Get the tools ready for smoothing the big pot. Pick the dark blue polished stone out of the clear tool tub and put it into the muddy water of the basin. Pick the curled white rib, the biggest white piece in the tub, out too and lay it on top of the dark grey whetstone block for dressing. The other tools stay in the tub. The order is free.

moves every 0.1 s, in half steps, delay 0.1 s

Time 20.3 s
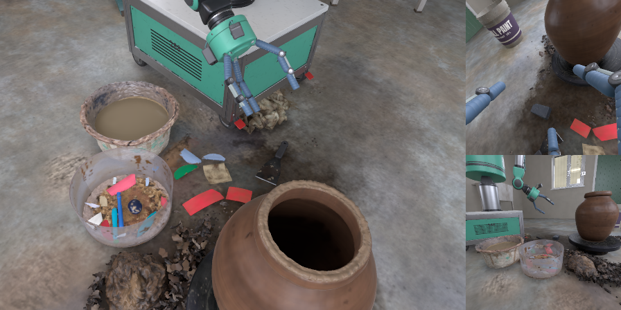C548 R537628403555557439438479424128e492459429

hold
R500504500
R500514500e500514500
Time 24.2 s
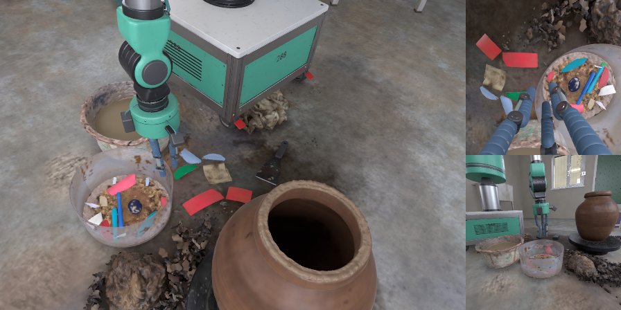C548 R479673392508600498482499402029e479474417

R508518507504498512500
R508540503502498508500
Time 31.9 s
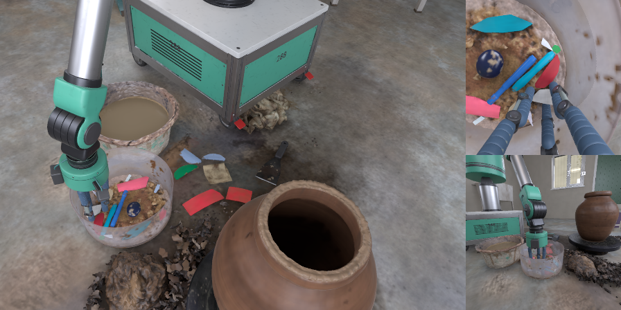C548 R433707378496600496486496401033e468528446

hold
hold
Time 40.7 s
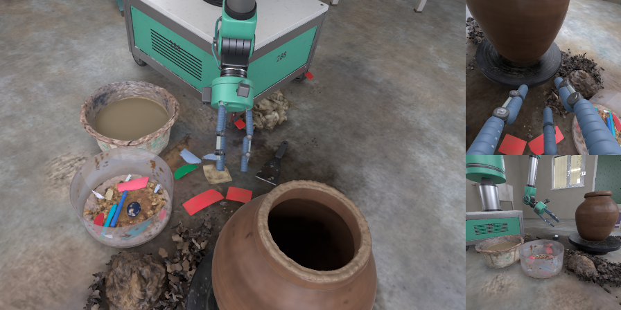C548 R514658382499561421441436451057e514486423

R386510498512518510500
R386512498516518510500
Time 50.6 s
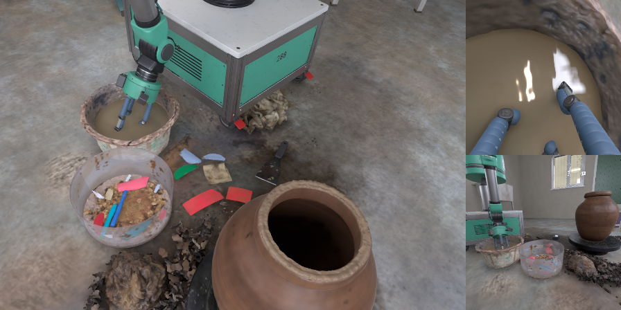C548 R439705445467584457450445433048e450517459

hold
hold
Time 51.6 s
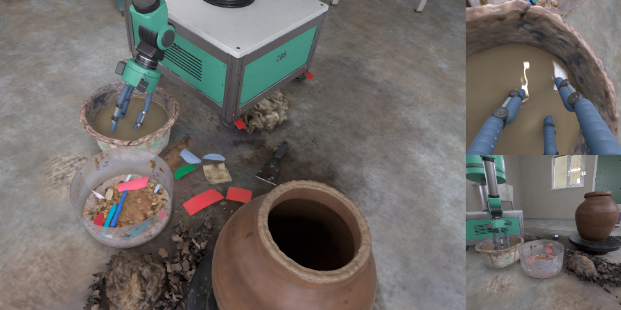C548 R439692445466582455450443434058e447507456

R504418505491500509500e492452484
R505414506487500511500e490456485
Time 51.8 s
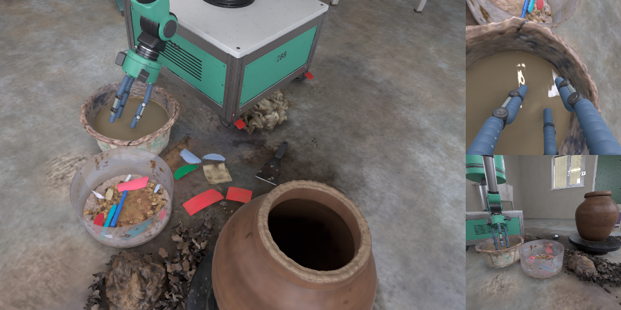C548 R439684445464580453451441436058e446501455

R504410505486500512500
R503416505486500512500
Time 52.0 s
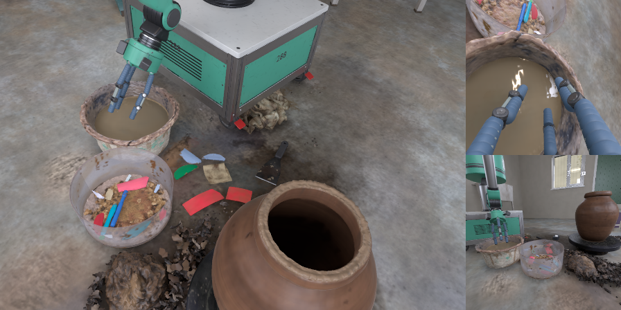C548 R440678446462578451453438437058e445496453

R504434507487500509500
R502456504490500507500
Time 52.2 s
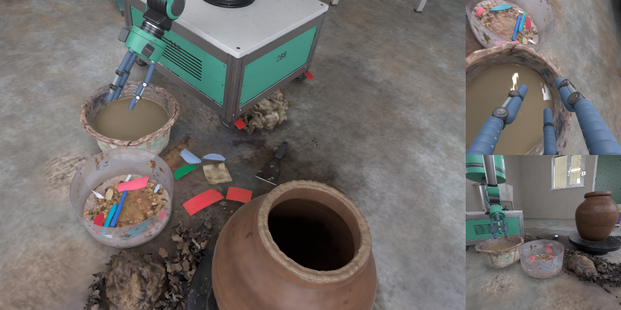C548 R440666447459573446456432441058e445491452

R503478501
hold
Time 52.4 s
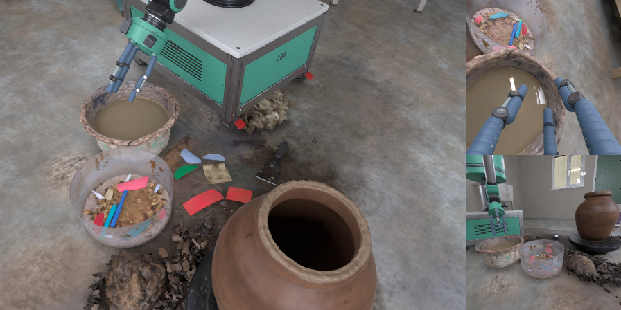C548 R441661447457571443457429444058e444490453

hold
hold
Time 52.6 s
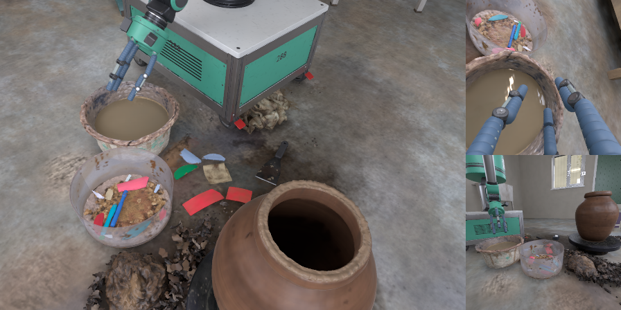C548 R441660447457570443458428444058e445489453

hold
hold
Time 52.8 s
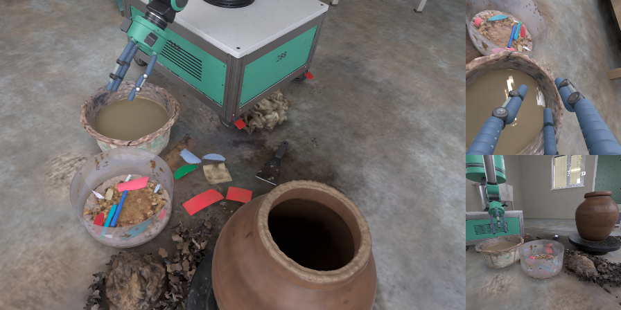C548 R441660447457570443458428444058e445490453

hold
hold
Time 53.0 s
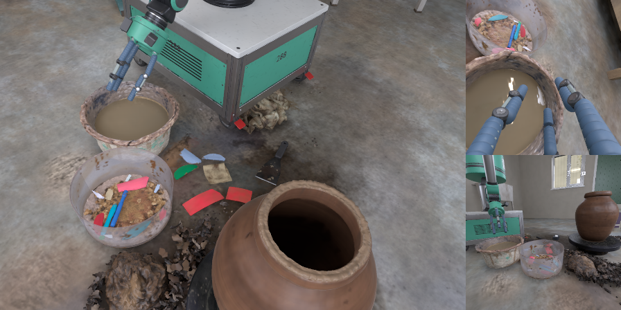C548 R441660447457570443458428444058e445490453

hold
hold
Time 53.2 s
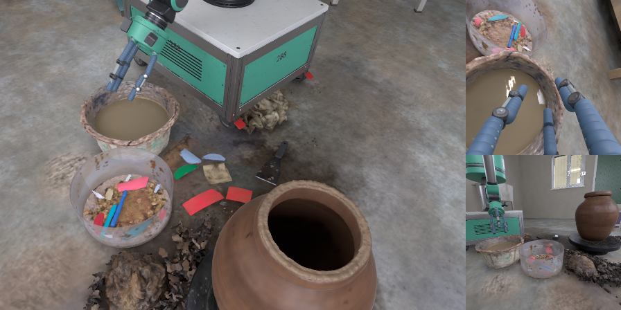C548 R441660447457570443458428444058e445490453

hold
hold
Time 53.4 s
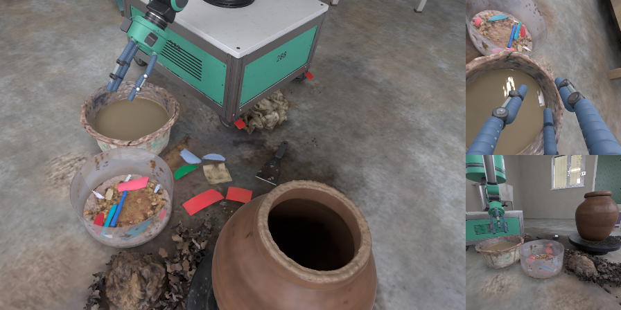C548 R441660447457570443458428444058e445490453

hold
hold
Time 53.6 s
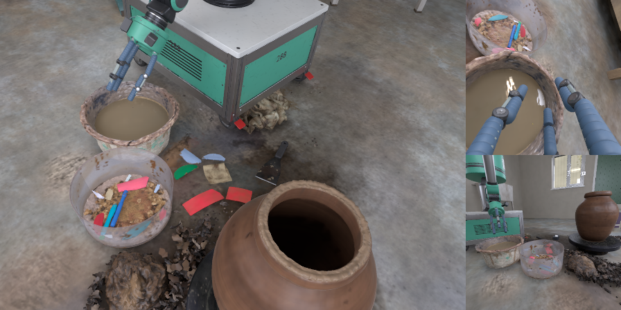C548 R441660447457570443458428444058e445490453

hold
hold
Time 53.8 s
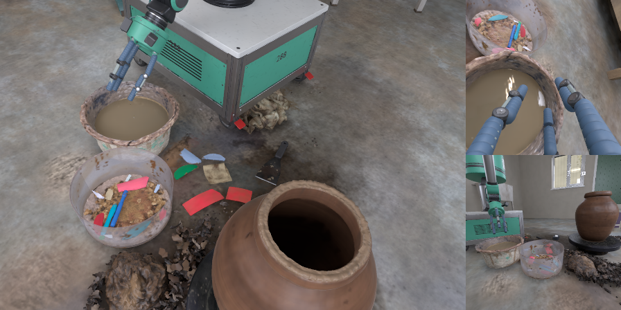C548 R441660447457570443458428444058e445490453

hold
hold
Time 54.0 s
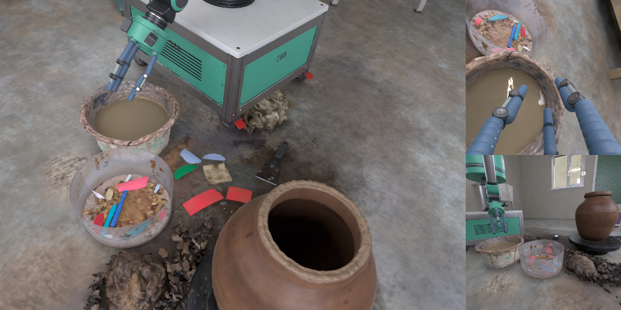C548 R441660447457570443458428444058e445490453

done
